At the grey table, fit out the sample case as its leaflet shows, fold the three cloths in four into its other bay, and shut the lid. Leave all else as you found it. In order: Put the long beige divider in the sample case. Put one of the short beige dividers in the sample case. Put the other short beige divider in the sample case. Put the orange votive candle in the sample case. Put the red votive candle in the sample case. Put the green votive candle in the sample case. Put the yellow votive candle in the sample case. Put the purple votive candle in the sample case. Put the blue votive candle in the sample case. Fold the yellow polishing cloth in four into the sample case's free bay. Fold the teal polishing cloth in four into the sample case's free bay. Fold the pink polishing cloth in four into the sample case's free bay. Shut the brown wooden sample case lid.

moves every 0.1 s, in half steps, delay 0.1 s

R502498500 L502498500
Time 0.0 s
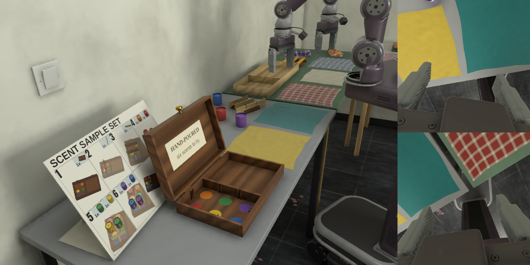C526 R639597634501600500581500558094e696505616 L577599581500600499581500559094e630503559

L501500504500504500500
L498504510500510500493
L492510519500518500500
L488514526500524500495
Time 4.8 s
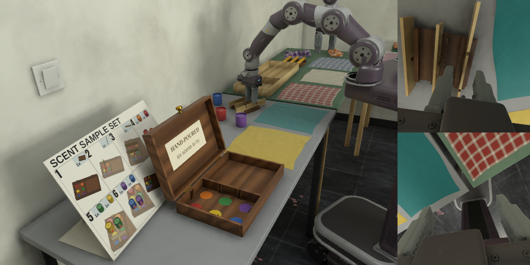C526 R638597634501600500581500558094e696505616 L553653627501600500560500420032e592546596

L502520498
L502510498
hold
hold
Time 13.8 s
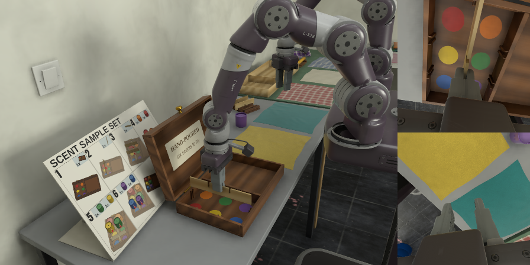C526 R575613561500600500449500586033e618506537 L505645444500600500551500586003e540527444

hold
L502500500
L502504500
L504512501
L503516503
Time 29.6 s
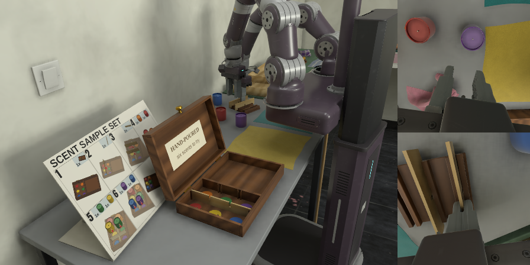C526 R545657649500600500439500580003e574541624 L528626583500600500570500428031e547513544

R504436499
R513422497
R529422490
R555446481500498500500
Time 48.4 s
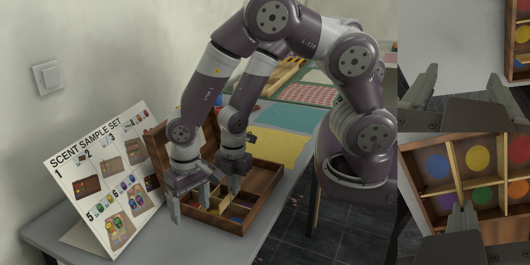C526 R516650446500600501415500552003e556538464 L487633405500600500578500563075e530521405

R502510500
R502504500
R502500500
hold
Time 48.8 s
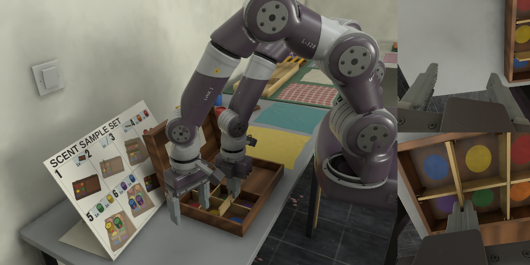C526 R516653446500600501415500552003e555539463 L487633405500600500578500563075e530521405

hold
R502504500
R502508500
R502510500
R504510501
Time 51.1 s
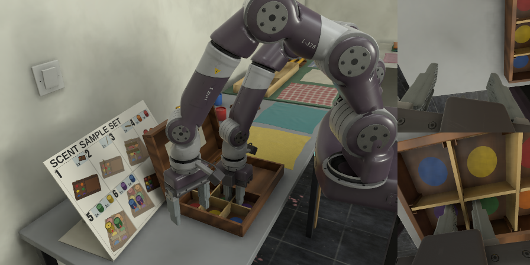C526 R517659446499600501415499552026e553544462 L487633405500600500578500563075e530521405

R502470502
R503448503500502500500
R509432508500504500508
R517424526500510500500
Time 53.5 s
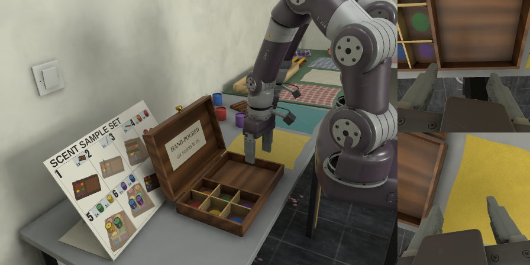C526 R548631522476597502508500600067e593514504 L538631467499600499569501572075e559514437

R511498525502510502500 L522498523500498498500
L512498511
R503500503
hold
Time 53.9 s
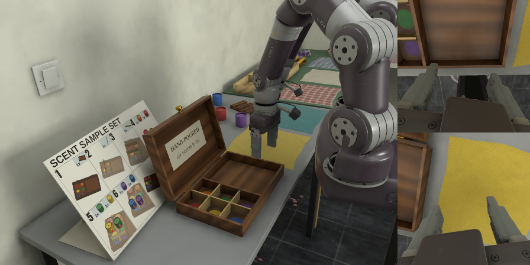C526 R550631526474597503514500599067e594515505 L541631471500600499568501573075e560515438

R500498498
hold
hold
hold
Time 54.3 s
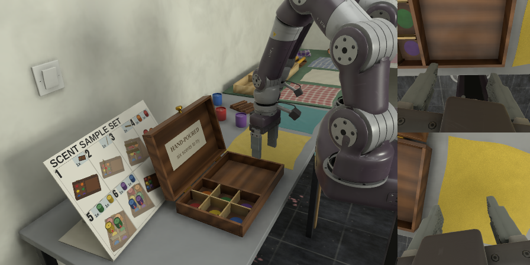C526 R550631526474597504514500599067e594515505 L541631471500600500568500573075e560515438

hold
R501500496 L499500496
hold
hold
hold
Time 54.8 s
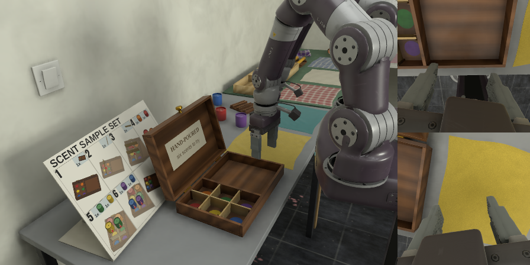C526 R550631526474597504514500599067e594515505 L541631470500600500568500573075e560515438

R500498498 B502498499
B506492498
B513483495
B520474493
B526465490
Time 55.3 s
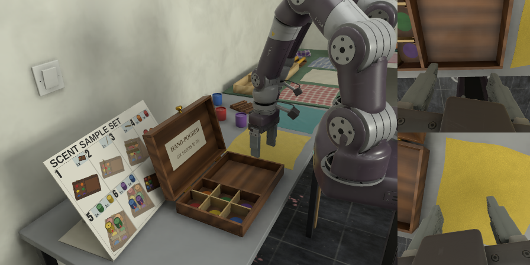C526 R549630529474597505514499599067e593515509 L541631474500600500569500573075e559515442

B531458488
B535452486
B538448485
B540446485
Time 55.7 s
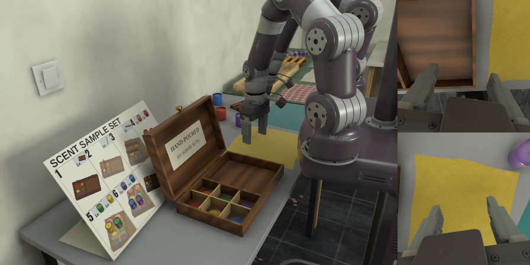C526 R547631553474597505518500598067e591515529 L537631497500600500571500570075e554515464

B541445484
B540445484
B539447485
L502498498 B536451486
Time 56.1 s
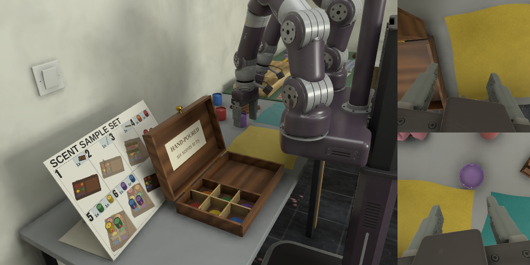C526 R546631584475597506522500597067e588515558 L533631529500600500574500567075e549515495

B532457487
B527464489
B522472492
B515480495
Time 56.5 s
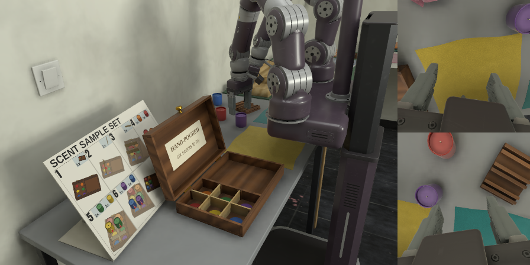C526 R546631609475597507526500597067e588515581 L531631555500600499577500564075e546515520

B508489497
hold
hold
hold
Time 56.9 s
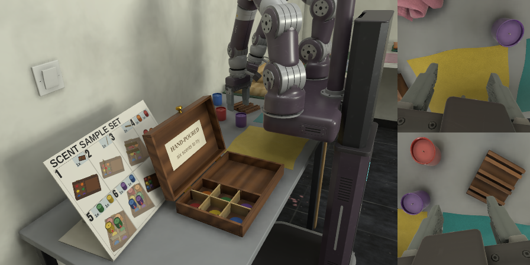C526 R546631616475597507527500596067e587515588 L531631562500600499578500563075e545515527

hold
hold
hold
hold
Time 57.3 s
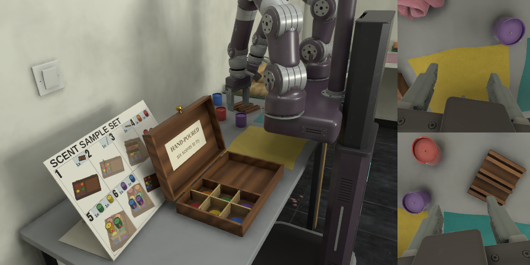C526 R546631616475597507527500596067e587515588 L530631562500600500578500563075e545515527

hold
R484500497
R464502496
R442506496
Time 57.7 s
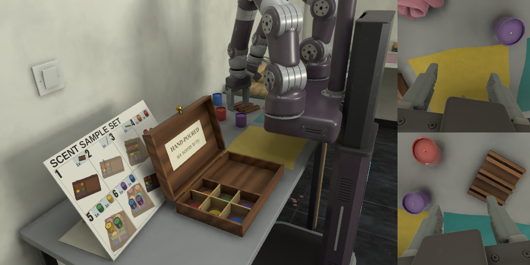C526 R545631616475597507527500596067e586515589 L531631562500600500578500563075e545515527

R427508497
R413508496
R405506494
R401506493
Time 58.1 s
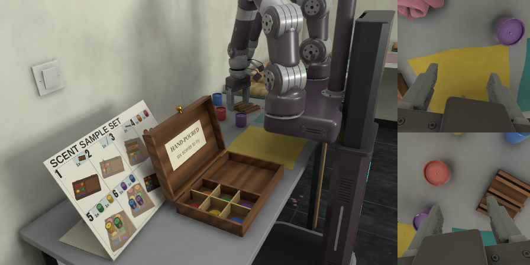C526 R531633615476597507527500596067e574516592 L530631562500600500578500563075e545515527

R399508493
R399508493
R401508493
R403506493
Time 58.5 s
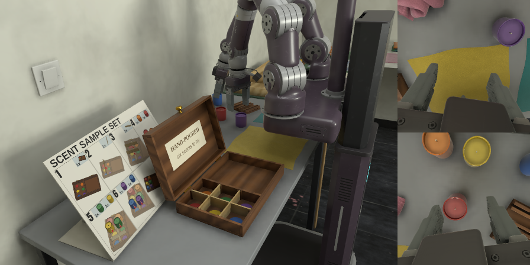C526 R507636614476597507527500596067e557524593 L530631562500600500578500563075e545515527

R407508494
R417514496
R431520499
R453528502
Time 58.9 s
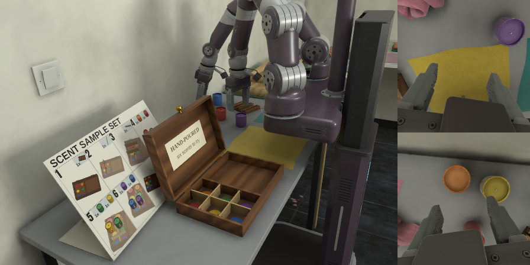C526 R491638613476597507527499596067e549531593 L530631562500600500578500563075e545515527

R472534506
R484530507
R490522506
R496510501
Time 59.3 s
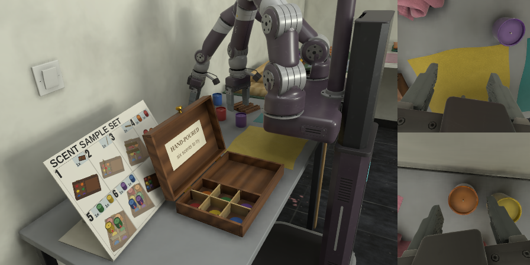C526 R483645614476597507527500596067e543539594 L530631562500600500578500563075e545515527

R500502500
hold
hold
hold
hold
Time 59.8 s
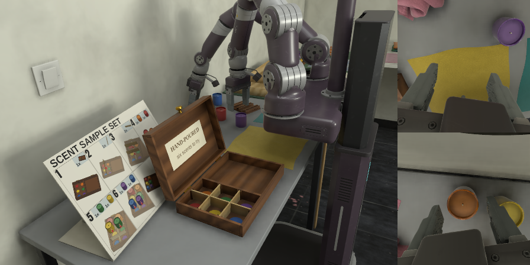C526 R483647615475597507527500596067e543540594 L530631562500600500578500563075e545515527

R498508498
R498518498
R498526498
R498526498
R497520497
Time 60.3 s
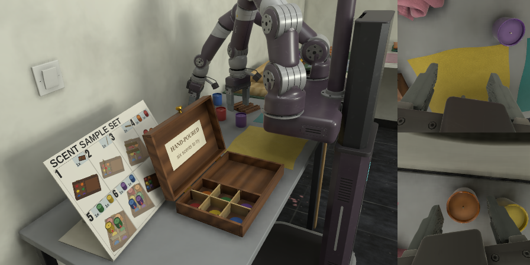C526 R482651615475597507527500596067e541544595 L530631562500600500578500563075e545515527

R499516496
hold
hold
hold
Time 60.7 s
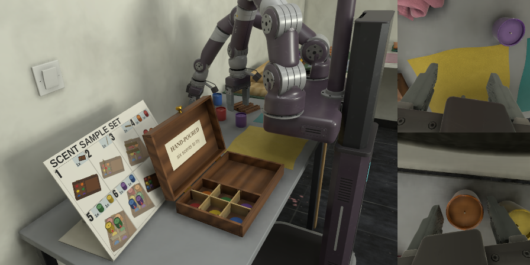C526 R482654614475597507527500596067e540546595 L530631562500600500578500563075e545515527

R502498500500500500477
hold
hold
hold
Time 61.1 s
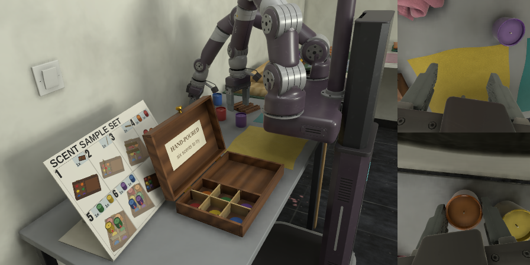C526 R482654614475597507527500596051e540546595 L530631562500600500578500563075e545515527

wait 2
R503486497500500500490
R505470497
R511448498
R523432499
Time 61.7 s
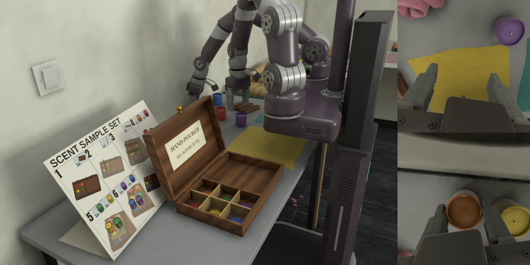C526 R483649614475597507527500596051e542541594 L530631562500600500578500563075e545515527

R542426503
R562430507
R581450513500496500500
R592472520500492500500
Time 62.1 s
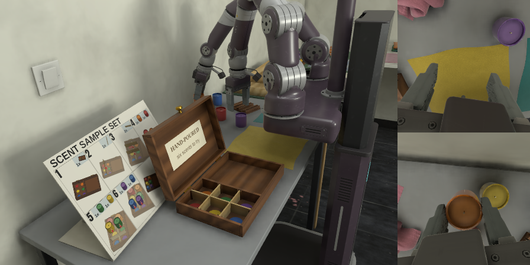C526 R492636615474596507527500596051e549531593 L530631562500600500578500563075e545515527

R599490523500488498500
R601496526500488498500
R601498526500490498500
R601500526500490498500
